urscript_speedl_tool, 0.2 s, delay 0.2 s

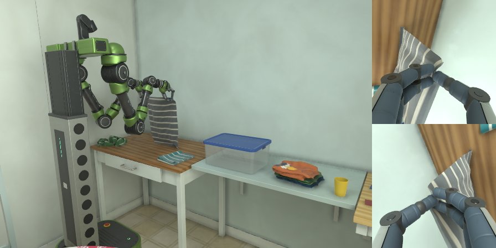R -114 213 2024, 40 79 47, -70 59 -39, 0, tips 0 -5 141, 12 6 144, -12 7 145. L -326 213 2208, 40 79 47, 35 -60 72, 0, tips 0 7 141, 12 -8 144, -12 -7 144. Base. Camera 1400, 0 20 98, 100 2 0

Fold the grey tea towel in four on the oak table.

speedl(in_tool([0.029, 0.098, -0.030, -0.26, 0.07, 0.00]), a=5) # right
rq_move(255) # right
set_thumb([0.000, 0.000, 0.000]) # right
set_index([0.000, 0.000, 0.000]) # right
set_middle([0.000, 0.000, 0.000]) # right
speedl(in_tool([0.024, -0.096, -0.028, 0.27, 0.05, 0.00]), a=5) # left
rq_move(255) # left
set_thumb([0.000, 0.000, 0.000]) # left
set_index([0.000, 0.000, 0.000]) # left
set_middle([0.000, 0.000, 0.000]) # left
set_base([0.000, 0.000, 0.00])
